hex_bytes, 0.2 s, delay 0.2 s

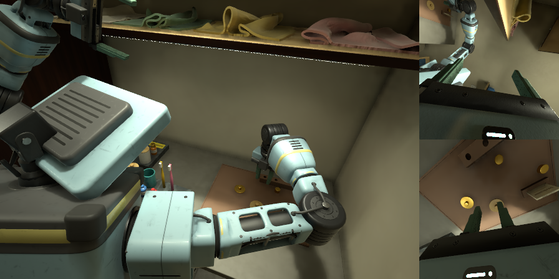R 230 609 624, -1 100 0, 79 1 -61, 36. L -189 86 556, 92 32 -21, 31 -95 -4, 110. Base. Camera 734, 2 57 82, 100 -3 0

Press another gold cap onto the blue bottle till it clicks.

9708AC9467FF80D82CACA800800800800800800000800800800
